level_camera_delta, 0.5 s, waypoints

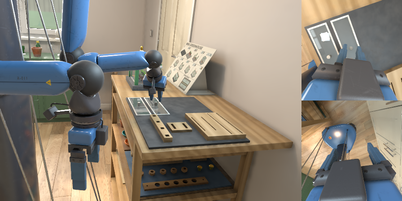R -125 348 466, 0 100 0, -5 0 -100, 94. L 52 341 1026, 14 87 48, 96 0 -27, 30. Base. Camera 393, 3 33 94, 100 -8 0

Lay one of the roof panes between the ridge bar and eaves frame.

R500500500 L502522506 B500500500
